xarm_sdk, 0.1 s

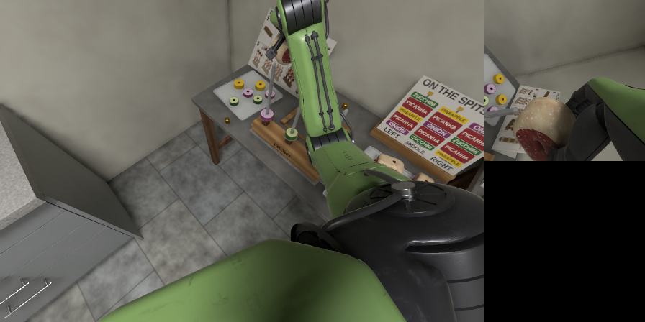R 590 -385 496, 17 -61 -77, 99 9 14, 48, tips 16 14 125, 21 76 125, 5 76 125, -12 73 121. Base. Camera 112 -27 833, 46 -20 -87, -40 -92 0
arm.set_servo_cartesian([590.1, -384.6, 495.8, 169.9, 38.3, 89.2])
arm.set_gripper_position(422)
arm.move_thumb(15.9, 13.7, 124.6)
arm.move_index(21.0, 76.3, 125.4)
arm.move_middle(4.8, 76.4, 125.0)
arm.move_ring(-11.8, 73.5, 121.4)
base.move(0.0, 0.0, 0.0)

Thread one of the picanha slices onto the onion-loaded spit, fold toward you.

arm.set_servo_cartesian([639.7, -376.0, 482.2, 175.1, 42.4, 101.1])
arm.set_gripper_position(289)
arm.move_thumb(15.0, 27.2, 122.8)
arm.move_index(21.0, 69.3, 124.4)
arm.move_middle(4.8, 71.8, 123.6)
arm.move_ring(-11.5, 72.2, 121.3)
